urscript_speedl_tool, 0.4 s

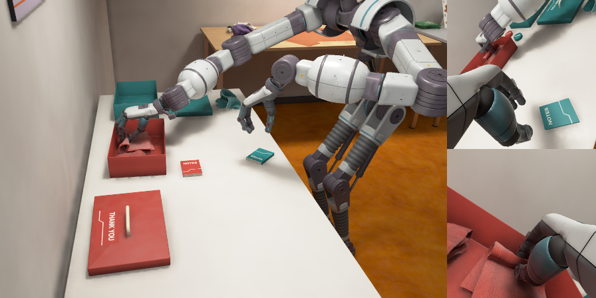R -371 738 1475, -43 90 -5, -89 -43 -13, 9, tips 20 44 153, 30 74 155, 6 74 155. L 142 633 1363, 12 99 -5, 91 -13 -39, 43, tips 21 -26 153, 30 -90 155, 6 -90 154. Base. Camera 789, 1 47 88, 100 -2 0

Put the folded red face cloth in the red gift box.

speedl(in_tool([0.000, -0.013, -0.010, 0.16, 0.00, 0.00]), a=5) # right
rq_move(211) # right
set_thumb([0.002, -0.011, 0.000]) # right
set_index([0.000, 0.008, 0.000]) # right
set_middle([0.000, 0.009, 0.000]) # right
speedl(in_tool([0.000, 0.000, 0.000, 0.00, 0.00, 0.00]), a=5) # left
rq_move(163) # left
set_thumb([0.000, 0.000, 0.000]) # left
set_index([0.000, 0.000, 0.000]) # left
set_middle([0.000, 0.000, 0.000]) # left
set_base([0.000, 0.000, 0.000])
